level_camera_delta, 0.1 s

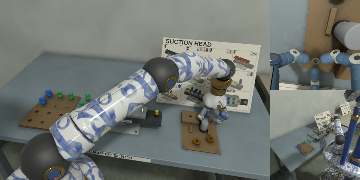R 327 638 659, 0 100 1, -87 0 50, 24, tips 0 -20 133, 17 10 133, -17 10 133. Base. Camera 1494, 1 59 81, 100 -1 0

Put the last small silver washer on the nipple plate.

R500502500500500500499i500500500m500500500
